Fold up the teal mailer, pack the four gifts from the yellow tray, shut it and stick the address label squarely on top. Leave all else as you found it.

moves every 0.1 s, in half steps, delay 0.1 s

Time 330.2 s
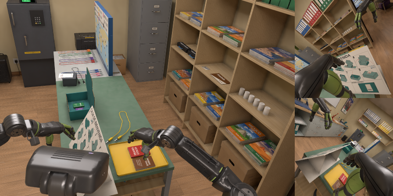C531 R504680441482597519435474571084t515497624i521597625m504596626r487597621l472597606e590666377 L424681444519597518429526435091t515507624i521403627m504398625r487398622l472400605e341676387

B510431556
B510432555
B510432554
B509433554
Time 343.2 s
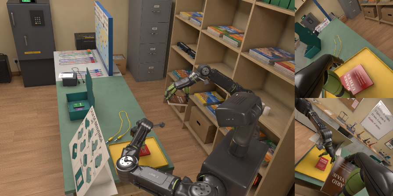C531 R556679544483599496403483481096t516483620i521609623m504608624r487608621l472602604e654669540 L508739521500600500531500405096t515510624i521397625m504396625r487396622l473401605e495692423

hold
R497496495 L497498495
hold
L499496494
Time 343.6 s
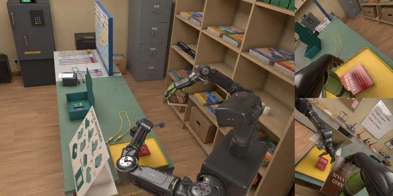C531 R556679543483599496403483481096t516483620i521609623m504608624r487608621l472602604e653669541 L508739521500600500531500405096t515510624i521397625m504396625r487396622l473401605e495692423

R500498496
Rt497512502
hold
L498518501
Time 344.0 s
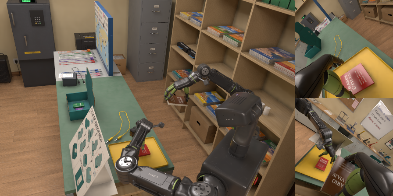C531 R556679543483599496403483481096t516483620i521609623m504608624r487608621l472602604e653669541 L507739520500600500531500405096t515510624i521397625m504396625r487396622l473401605e495692422

L496550504
L496568504500498500500
L496562502
L499546498
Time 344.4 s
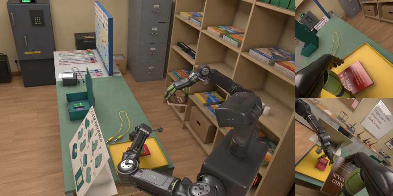C531 R556679543483599496403483481096t516483620i521609623m504608624r487608621l472602604e653669541 L507750522500600499532499405096t515510624i521397625m504396625r487396622l473401605e497697423

L500532496
L501518497
L501506497
Rt496511502i500487504
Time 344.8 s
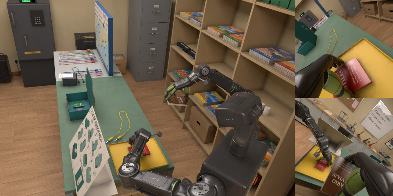C531 R556679543483599496403483481096t516483620i521609623m504608624r487608621l472602604e653669541 L506756522500600500532500405096t515510624i521397625m504396625r487396622l473401605e498702423

hold
hold
hold
hold
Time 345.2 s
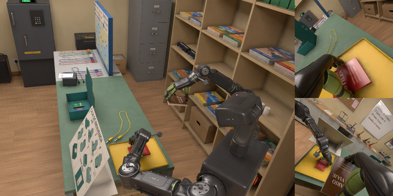C531 R556679543483599496403483481096t514482620i521608623m504608624r487608621l472602604e653669541 L506756522500600500532500405096t515510624i521397625m504396625r487396622l473401605e498702423

hold
Rt499512502i499489503m500495500
hold
hold
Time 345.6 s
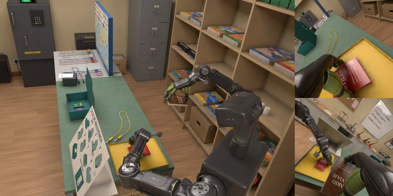C531 R556679543483599496403483481096t514483620i521608623m504608624r487608621l472602604e653669541 L506756522500600500532500405096t515510624i521397625m504396625r487396622l473401605e498702423

Lt500498501i500499500m500502500l499499500
Lt500486501i500510500m500512500r500511500l499505503
L503498496m500512500
Lt500493500i500509500m500505500r500506499l500502501
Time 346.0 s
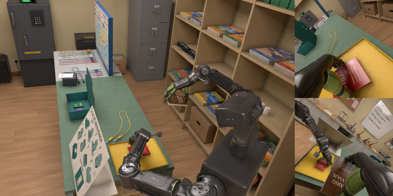C531 R556679543483599496403483481096t515483620i521608623m504608624r487608621l472602604e653669541 L506756522500600500532500405092t515507625i521400626m504400625r487399622l472401605e498702423

Lt500497501i500499501m500499500r500499500l500501500
Rr501494502 Lt500488502i500502501m500500501r500501500
Lt501480502i500507501m500503500r500503500
Li500509501r500502500
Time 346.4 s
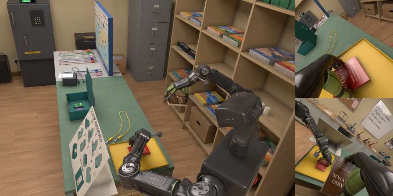C531 R556679543483599496403483481096t515483620i521608623m504608624r487608621l472602604e653669541 L507756522500600500532500405081t515500625i521404626m504404625r487404622l472406607e498702423

Lt500482501i500511501m500507500r500503500l500501501
Lr500504500
Lt499482500
hold
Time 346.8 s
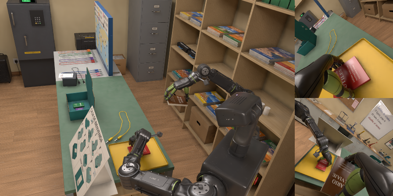C531 R556679543483599496403483481096t515483620i521608623m504608624r487608621l472602604e653669541 L507756522500600500532500405080t516500625i521405626m504404625r487405621l472406608e498702423

hold
L501496497
L501480497
Rr500493502 L500456496e492474502
L499430489e485460496
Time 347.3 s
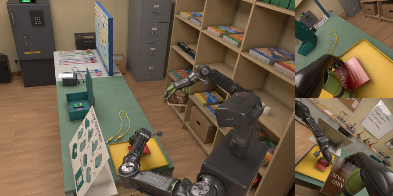C531 R556679543483599496403483481096t515483620i521608623m504608624r487608621l472602604e653669541 L507754522500600500532500405080t515500625i521405626m504405625r487405621l472407608e498701423

L498414483e482456491
L498410479e482458487
L500410478e485454492
L499406476
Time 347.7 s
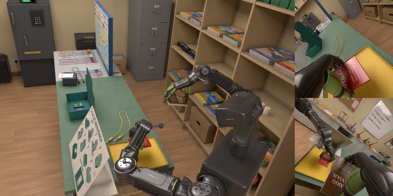C531 R556679543483599496403483481096t515483620i521608623m504608624r487607621l472602604e653669541 L507736519500600500532500405080t515500625i521405626m504405625r487405621l472407608e494692421

L499396471
L496396466
L496400462502502499500
L492408453503502501500
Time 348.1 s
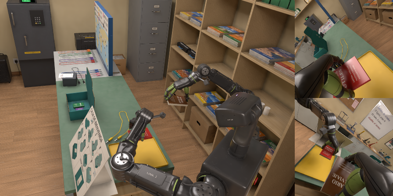C531 R556679543483598496403483481096t515483620i521608623m504608624r487607621l472602604e653669541 L506718513500600500532500405080t515500625i521405626m504405625r487405621l472407608e490682417

L489416443503504501500e481460458
L488424435504504500500e479462444
Ri500490504r501493502 L485432429507504501500e479474435
L483440421507506501500
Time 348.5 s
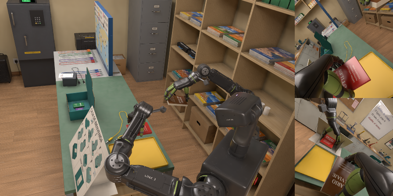C531 R556679543483598496403483481096t515483620i521608623m504608624r487607621l472602604e653669541 L504700502499600503530503405080t515500625i521405626m504405625r487405621l472407608e486673407

L481446413507508501500
L478454406508508503500
L475462401510508502500t498482501r501504501
L473464397510508502500
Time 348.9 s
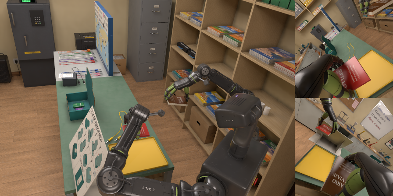C531 R556679543483598496403483481096t516483620i521609623m504608624r487608621l472602604e653669541 L500689484498600509525510404080t515500625i521405626m504405625r487405621l472407608e482672389

L472464395510508502500
L474466394510508502500t499481501i500509501m501505500r500503500e513504386
L476470402510508502500
L485480438
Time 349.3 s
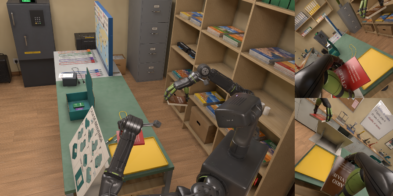C531 R556679543483598496403483481096t516483620i521609623m504608624r487608621l472602604e653669541 L494680460496598519518519403080t514500625i521406626m504405625r488405622l472407608e483674365

Rt496511502m500494501r501491502 L496494478502502499500
hold
L499498503t501481501
hold
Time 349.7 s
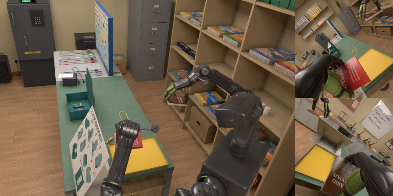C531 R556679543483599496403483481096t515483620i521609623m504608624r487608621l472602604e653669541 L493679455497598521516521404080t514500625i521406626m504405625r488405622l472407608e485674356

B500502499
B500505496
B499508493
B499511491
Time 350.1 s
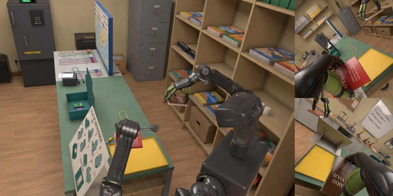C531 R556679543483598496403483481096t515483620i521608623m504608624r487608621l472602604e653669540 L492679455497598520516521403080t515500625i521405626m504405625r488405622l472407608e484674356

B499515488
R500496496 B498518485
B498521483
B498525480
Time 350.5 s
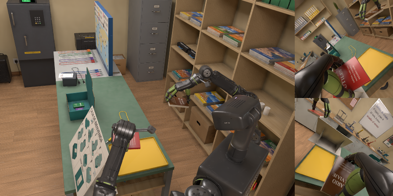C531 R557679539483599497403483485096t515483620i521608623m504608624r487608621l472602604e654669533 L490679454498598521512521403080t515500625i521405626m504405625r488405622l472407608e478674355

B498528477
B497531475
B497534473
L500498496 B498537470
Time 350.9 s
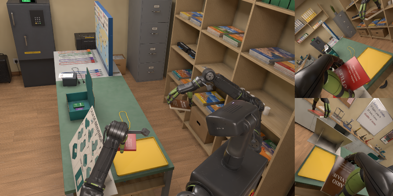C531 R559679531483598498402483492096t515483620i521608623m504608624r487608621l472602604e655669519 L486679451499598521505521402080t515500625i521405626m504405625r488405622l472407608e468674354

B498539468
B497542466
Lt502481501m500505500 B497545463
B497548461
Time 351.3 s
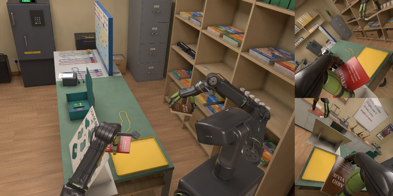C531 R560679521483598500402483502096t515483620i521608623m504608624r487608621l472602604e655669500 L480679449501598521495521402080t515500625i521405626m504405625r488405622l472407608e453674353

B497550460
B497552458
B497555455
Lt499481501 B496557454
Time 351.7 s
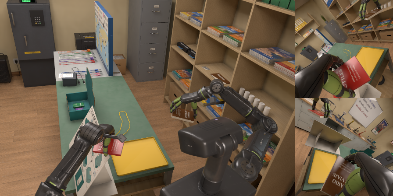C531 R561679509483598502402483512096t515483620i521608623m504608624r487608621l472602604e652669476 L472679446503598520485521403080t516500625i521405626m504405625r488405622l472407608e433674355

B496559452
B497560451
B497563449
B497564448
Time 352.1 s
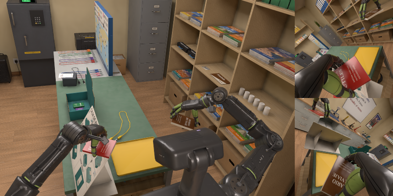C531 R559679493483598505405483526096t515483620i521608623m504608624r487608621l472602604e645669448 L463679444506598520471521407080t516500625i521405626m504405625r488405622l472407608e411674359

B497566446
B497567446
B496568445
B496569444
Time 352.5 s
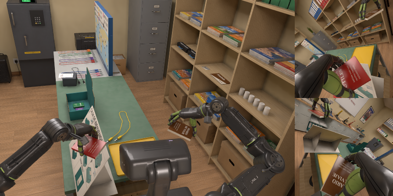C531 R554679475484598507411483543096t515483620i521608623m504608624r487608621l472602604e632669418 L450679443510598518455521413080t516500625i521405626m504405625r488405622l472407608e387674368

B497570443
Lt498481500 B497571442
B497571442
Rt497510502i501490503 B497571442
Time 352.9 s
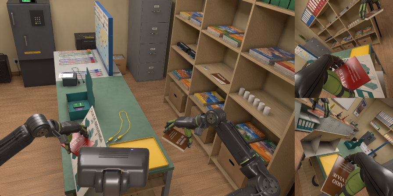C531 R546679458486598510420483558096t515483620i521608623m504608624r487608621l472602604e613669389 L439679445513598516440521422080t515500625i521405626m504405625r488405622l472407608e363674382

B497571442
B496572442
B496572442
B497571442
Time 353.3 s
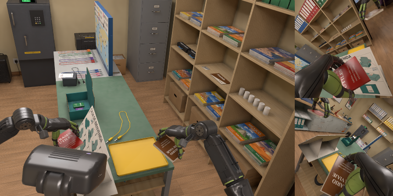C531 R535679443488598512432483571096t515483620i521608623m504608624r487608621l472602604e589669363 L427679449515598514428521434080t515500625i521405626m504405625r488405621l472407608e342674400

B497571443
B497570443
B497570443
Lt500482501r500504501 B497569444
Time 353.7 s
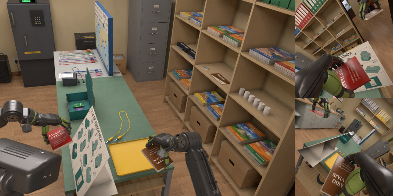C531 R522679430490599514445483582096t515483620i522608623m504608624r487608621l472602604e561669342 L416679454518598511417521448080t515500625i521405626m504405625r488405621l472407608e324674421

B496568445
B496566446
Lt501481501r500503500 B497566447
B497564448
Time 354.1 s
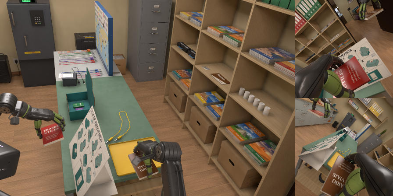C531 R507679420493599516459483590096t515483620i522608623m504608624r487608621l472602604e531669326 L407679461519598508410521462080t515500625i521405626m504405625r487405622l472407608e311674444

B497562449
B497560451
B497559452
B496556454
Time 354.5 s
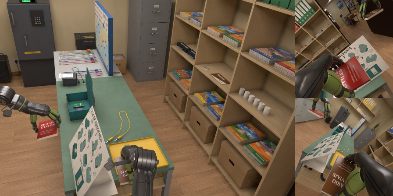C531 R492679413495599517473483595096t515483620i522608623m504608624r487608621l472602604e501669317 L400679469520598505405521476080t515500625i521405626m504405625r487405622l472407608e302674467

B496554456
B497552458
B497550460
B497548461
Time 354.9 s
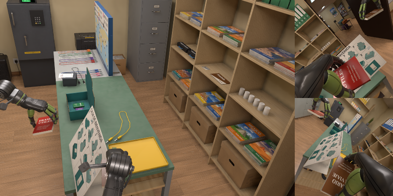C531 R479679408498599517486483598096t515483620i522608623m504608624r487608621l472602604e474669312 L395679477521598502403521489080t515500625i521405626m504405625r487405622l472407608e297674488

B497545463
B497542466
B497539469
B498536470
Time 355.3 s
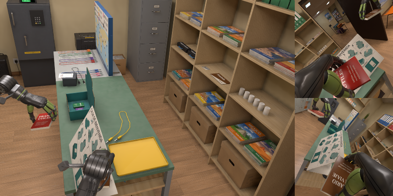C531 R467679407499599517497483598096t515483620i522608623m504608624r487608621l472602604e452669311 L391679484521598500402521499080t515500625i521405626m504405625r487405622l472407608e295674505

B498534472
Lt499481501r501503500 B498531475
B498527478
B498524481
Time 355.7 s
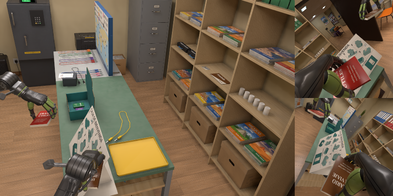C531 R459679406501599517505483598096t515483620i522608623m504608624r487608621l472602604e435669312 L389679489521598498402521507080t515500625i521405626m504405625r488405622l472407608e295674519

B498521483
B498518486
B499514488
B499511491
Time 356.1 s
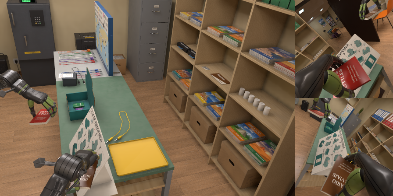C531 R454679406502599517509483598096t515483620i522608623m504608624r487608621l472602604e424669313 L388679492521598497403521512080t515500625i521405626m504405625r488405622l472407608e296674527

B499508494
B499505496
Rt498510502i499491503m500493501r500492502
B501504499
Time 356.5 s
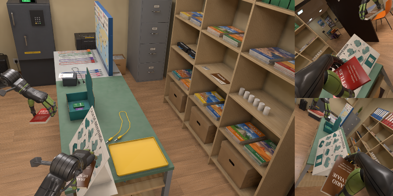C531 R452679406502599517511483598096t515483620i521608623m504608624r487608621l472602604e420669314 L388679493521598497403521514080t515500625i521405626m504405625r488405622l472407608e296674530

B503509499
B504515497
B505521496
B507527495
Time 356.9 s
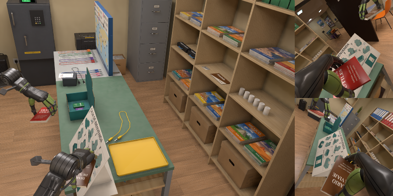C531 R452679408502598517512482598096t516483620i521609623m504608624r487608621l472602604e419669317 L388679495520598497403521514080t515500625i521405626m504405625r488405622l472407608e296674534

B509533495
B510537493
B510542492
B511546492
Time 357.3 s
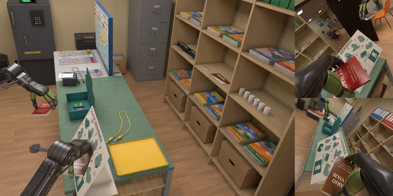C531 R446679421502599517513483598096t516483620i521609623m504608624r487608621l472602604e413669329 L384679510520598496404521516080t515500625i521405626m504405625r488405622l472407608e293674548

Rt496509501 B513550491
B514554490
B515558489
B516560489
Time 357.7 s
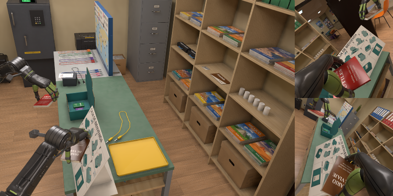C531 R439679439503598517516483597096t515483620i521608623m504608624r487607621l472602604e403669347 L379679530520598496404521519080t515500625i521405626m504405625r488405622l472407608e290674569

B517563489
B517565488
B517566488
Lt500482501r499504501 B518568488
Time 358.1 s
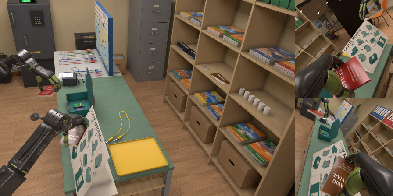C531 R431679462503599517520483597096t515483620i521608623m504608624r487607621l472602604e392669370 L375679555520598495405521522080t515500625i521405626m504405625r488405622l472407608e287674596

B518568488
B518569487
Lr500502500 B518568487
B518568487
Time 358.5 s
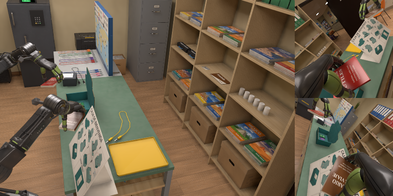C531 R423679487504599517523483596096t515483620i521608623m504608624r487607621l472602604e381669396 L371679582520598494406521526080t515500625i521405626m504405625r487405622l472407608e285674627

B517566488
B516564489
B516562489
B516560489
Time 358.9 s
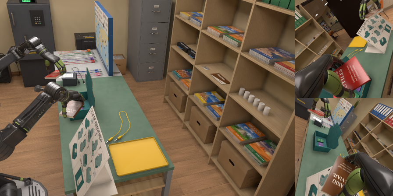C531 R418679508504599516526483595096t515483620i521608623m504608624r487607621l472602604e372669422 L368679605520598494407521529080t515500625i521405626m504405625r487405622l472407608e283674656

B515557489
B514553490
B513549491
B512546492
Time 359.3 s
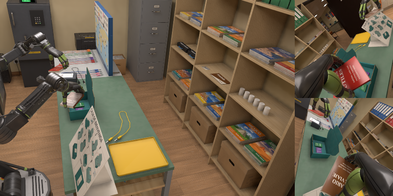C531 R412679532505599516530483594096t515483620i521608623m504608624r487607621l472602604e364669445 L366679630520598493408521532080t515500625i521405626m504405625r487405622l472407608e283674681

Ri501492503r501492502 B510541493
B509536493
B508531494
B506525495
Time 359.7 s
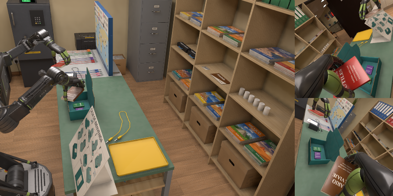C531 R409679547506599516532483593096t515483620i521608623m504608624r487607621l472602604e359669462 L365679646519598492408521534080t515500625i521405626m504405625r487405622l472407608e284674700

B505520497
B504515498
B502509498
Rt497510503
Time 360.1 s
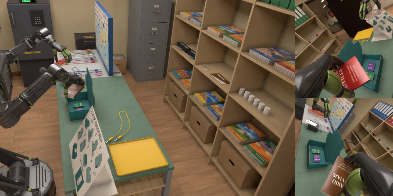C531 R408679553506599516533483593096t515482620i521608623m504608624r487607621l472602604e356669470 L365679653519598492409521535080t515500625i521405626m504405625r487405622l472407608e284674709

hold
hold
hold
Rt499511502i500494502m500495501
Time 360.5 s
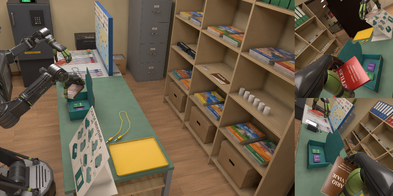C531 R408679553506598516533483593096t514482620i521607624m504607624r487607621l472602604e356669471 L365679652519598492409521535080t515500625i521405626m504405625r487405622l472407608e284674710

hold
hold
hold
hold
R496510504500496500500 L516530479500486504500
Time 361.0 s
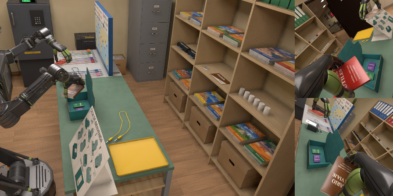C531 R408679553506599516533483593096t516483620i521608623m504608624r487607621l472602604e356669471 L365679653519598492409521535080t515500625i521405626m504405625r487405622l472407608e284674710

R494524510498494501500t495510502m500493501 L533564459500472509500
R494530510496492500500 L541580448501466511500
R494530510497492499500 L543578447502466508500
R492528511498492501500 L541576448502466508500r501503500
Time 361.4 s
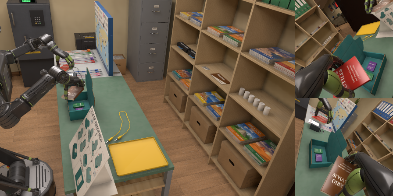C531 R407684555505599515529484594096t516482620i521608623m504608624r487607621l472602604e357670471 L371690646515599495403515519080t515500625i521405626m504405625r487405622l472407608e294676707

R489528510498492501500 L538576450500466509500
R490526512497492499500 L539576452500468509500
R490528512497492499500 L538574454500468509500
R491528513498492501500 L535568458502470508500e565518447
